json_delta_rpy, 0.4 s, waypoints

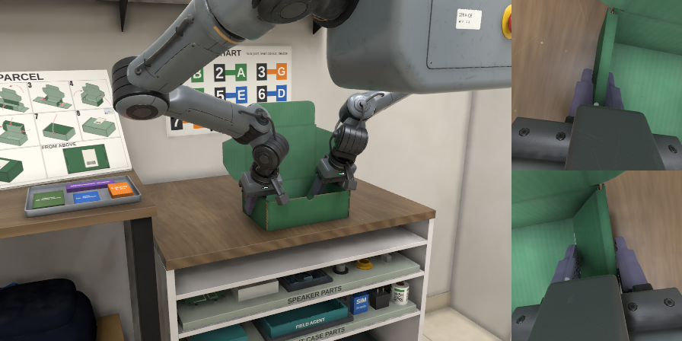R 452 -163 44, 54 -5 -84, -10 -100 0, 44. L 473 57 34, 54 -6 -84, -11 -99 0, 13. Base. Camera -471 575 414, 84 -47 -25, -49 -87 -1

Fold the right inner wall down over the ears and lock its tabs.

{"right": {"position": {"x": -1.2, "y": -6.2, "z": -6.0}, "rotation": {"roll": -0.1, "pitch": 0.1, "yaw": 0.1}, "grip": 0.24}, "left": {"position": {"x": -0.6, "y": 0.8, "z": -0.7}, "rotation": {"roll": -0.3, "pitch": 0.2, "yaw": -0.1}, "grip": 0.00}, "base": {"forward": 0.0, "left": 0.3, "turn_left": 0.0}}
